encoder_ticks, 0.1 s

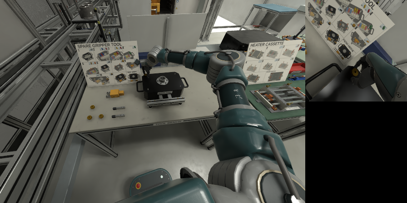R joints 92 36 -104 70 77 -45 33, 723 -156 955, 1 1 -100, 98 19 1, 17, tips 12 24 124, 18 68 125, 6 45 69, -10 41 62, -21 40 55. Torso joints 708. Base. Head -17 52. Camera 126 -25 1422, 59 -18 -79, -29 -96 0
3095,2456,864,2850,2922,1541,2419,17,12,24,124,18,68,125,6,45,69,-10,41,62,-21,40,55,708,0,0,2048,1856,2640

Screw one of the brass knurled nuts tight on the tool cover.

3094,2456,864,2849,2922,1541,2418,9,-2,31,124,32,62,125,6,44,68,-10,41,62,-22,40,54,708,0,0,2048,1856,2640
